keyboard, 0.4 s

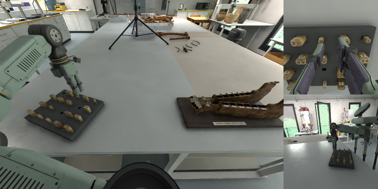R -335 345 411, 1 100 -1, 93 -1 -38, 26. Base. Head -1 43. Camera 451, 0 68 73, 100 0 0

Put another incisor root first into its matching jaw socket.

> a19 f15 w3 q1
